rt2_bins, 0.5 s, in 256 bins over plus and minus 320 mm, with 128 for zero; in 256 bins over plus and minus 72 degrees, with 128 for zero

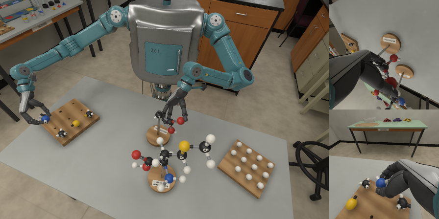R 528 -508 116, 11 64 -76, 89 -40 -20, 29, tips 15 25 124, 23 68 125, 6 68 125. L 506 99 186, 89 11 -45, 23 74 63, 92, tips 14 7 124, 24 -101 126, 6 -100 126. Base. Camera 951 66 779, -64 -3 -77, -10 99 5

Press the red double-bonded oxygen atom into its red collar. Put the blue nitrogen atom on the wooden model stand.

0 138 148 127 84 105 150 218 128 128 128 128 128 128 128 128 128 124 128 130 128 128 128 0 128 130 128 128 126 127 128 126 128 128 128 128
